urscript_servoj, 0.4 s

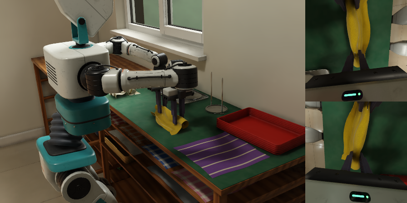R joints 92 36 -99 104 -90 82 -23, 444 -139 40, 0 0 -100, 100 1 0, 26. L joints 91 15 -98 91 90 -83 -14, 449 18 40, 1 0 -100, -100 -1 -1, 18. Torso joints 311. Base. Camera -341 -1401 702, 43 83 -35, 88 -48 -5
servoj([1.6036, 0.6272, -1.7271, 1.8090, -1.5762, 1.4295, -0.4034]) # right
rq_move(203) # right
servoj([1.5844, 0.2585, -1.7024, 1.5839, 1.5750, -1.4428, -0.2365]) # left
rq_move(218) # left
set_torso([0.311])
set_base([0.000, 0.000, 0.0000])

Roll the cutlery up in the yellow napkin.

servoj([1.6267, 0.6106, -1.7043, 1.7549, -1.5421, 1.4610, -0.4348]) # right
rq_move(208) # right
servoj([1.6057, 0.2478, -1.6785, 1.5351, 1.6027, -1.4745, -0.2792]) # left
rq_move(222) # left
set_base([0.000, 0.000, -0.0002])
